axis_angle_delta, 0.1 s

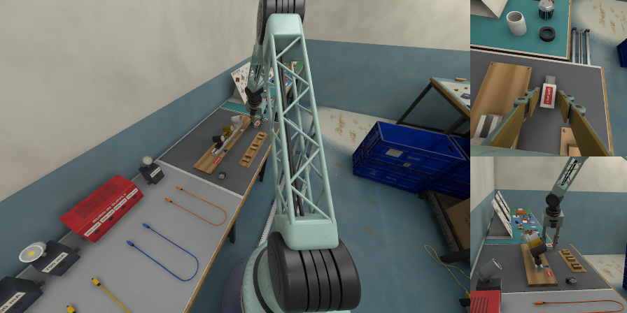R 861 -552 32, 22 -36 -91, -86 -52 0, 51. Base. Head -32 45. Camera 49 167 716, 60 -38 -70, -53 -85 0

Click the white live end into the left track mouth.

position: 0.0 0.0 0.0; gripper: 1.1
base: 0.0 0.0 0.0
head: 0.1 0.0
